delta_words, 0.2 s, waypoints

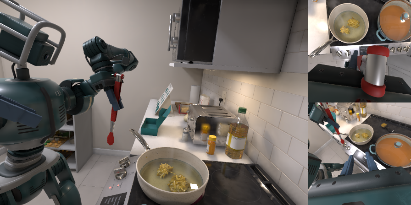R -210 101 259, 55 61 57, 73 -1 -68, 36. L -115 152 527, 40 90 -15, -33 -1 -94, 13. Base. Camera 470, 1 24 97, 100 -6 0

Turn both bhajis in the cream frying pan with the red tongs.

R right 0 tipright 1 L up 1 close 5 B500500500
